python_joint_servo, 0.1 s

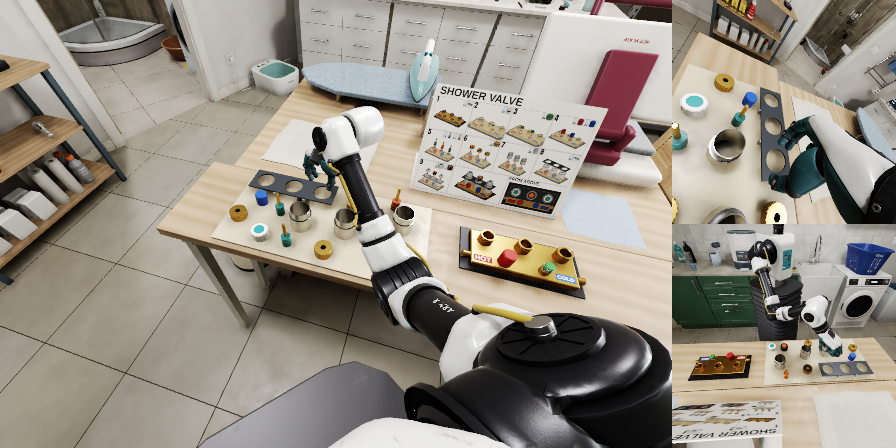R joints 35 14 94 23 -90 -12, 584 -285 119, 0 0 -100, 96 27 0, 44, tips 15 17 125, 24 76 125, 7 76 125, -10 40 66, -21 39 59. Torso joints 335. Base. Camera 82 -41 630, 54 -32 -78, -48 -88 2
arm.servo_j([0.602, 0.245, 1.646, 0.400, -1.572, -0.204])
arm.gripper.move(0.044)
arm.move_thumb(0.015, 0.017, 0.125)
arm.move_index(0.024, 0.076, 0.125)
arm.move_middle(0.007, 0.076, 0.125)
arm.move_ring(-0.010, 0.040, 0.066)
arm.move_little(-0.021, 0.039, 0.059)
torso.move(0.335)
base.move(0.000, 0.000, 0.000)

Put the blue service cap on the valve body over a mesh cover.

arm.servo_j([0.601, 0.246, 1.647, 0.403, -1.571, -0.203])
arm.move_middle(0.006, 0.076, 0.125)
arm.move_ring(-0.010, 0.041, 0.065)
base.move(0.000, 0.000, 0.047)
